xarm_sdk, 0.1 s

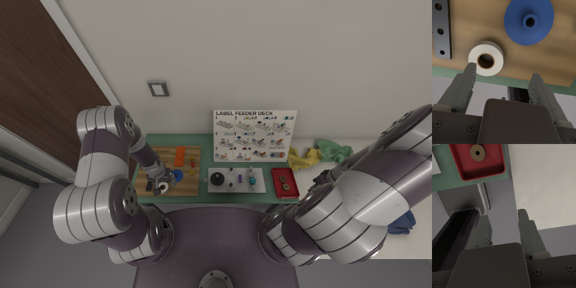R 225 -404 1045, 1 0 -100, 1 -100 0, 39. L 308 244 931, 1 -1 -100, 0 -100 1, 74. Base. Head 0 55. Camera 13 0 1685, 57 0 -82, 0 -100 0
right.set_servo_cartesian([224.5, -404.3, 1044.8, 179.8, -0.4, 0.4])
right.set_gripper_position(349)
left.set_servo_cartesian([308.4, 243.5, 930.9, 179.3, -0.4, 0.0])
left.set_gripper_position(667)
base.move(0.0, 0.0, 0.0)
head.move(0.0, 55.0)

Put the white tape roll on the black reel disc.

right.set_servo_cartesian([224.7, -404.2, 1044.8, 179.8, -0.3, 0.4])
left.set_servo_cartesian([307.1, 267.2, 908.3, 179.9, -0.5, -0.1])
base.move(0.1, 0.0, 0.0)
head.move(0.1, 55.0)
